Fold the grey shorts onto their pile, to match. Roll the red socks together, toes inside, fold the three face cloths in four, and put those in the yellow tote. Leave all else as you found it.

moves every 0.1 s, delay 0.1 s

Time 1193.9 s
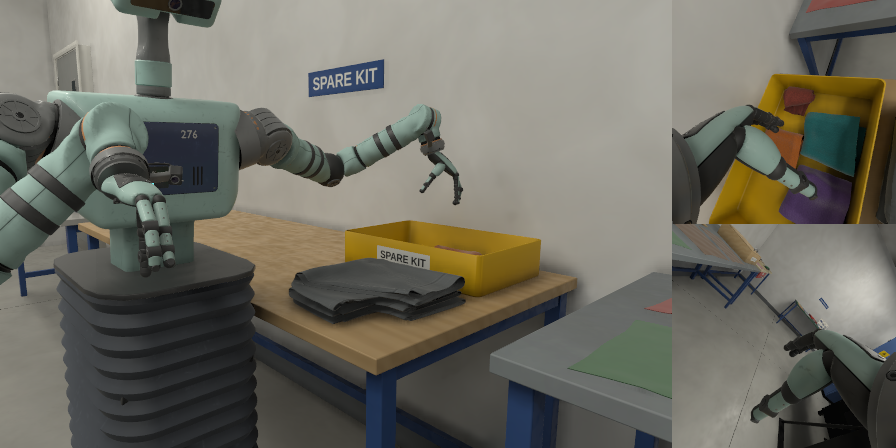C509 R450527378517595474552469420080t513490603i518589604m503589605e378540382 L566528571471594483406469488081t513511603i518411604m503411605e492512587

L487491506498508501500
L490494504499506501500
L494496502
hold
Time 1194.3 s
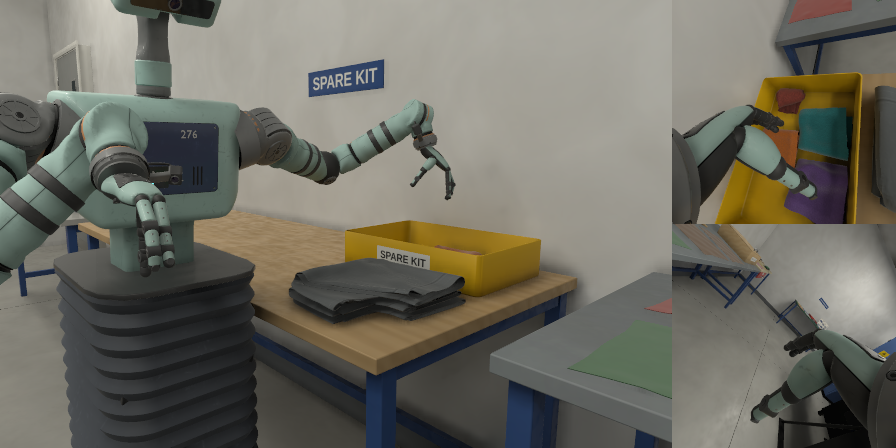C509 R450527378517595474552469420080t513490603i518589604m503589605e378540382 L561525574468593484405467501081t513511603i518411604m503411605e489510589

hold
hold
L495497494500501500500e499504499
L490495487500502499500
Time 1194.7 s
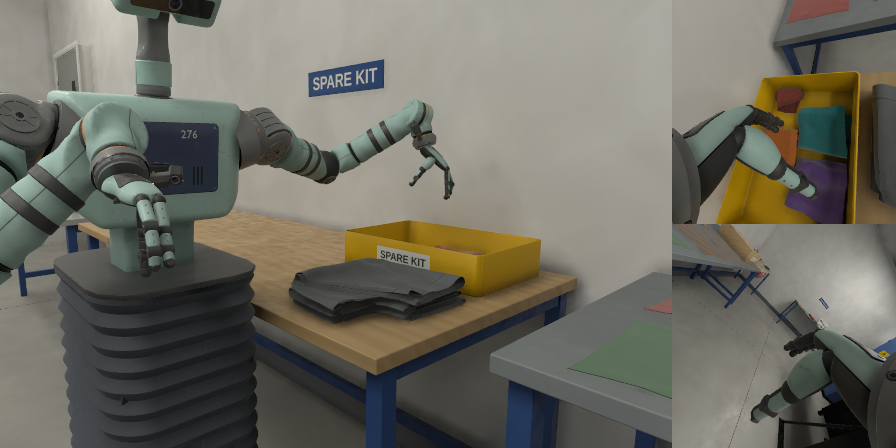C509 R450527378517595474552469420080t513490603i518589604m503589605e378540382 L561524574467593484406467501081t513511603i518411604m503411605e489510589

L485493479501503497500
L480492473501504497500
L479492471501505497500
L479491471501505497500e493499503
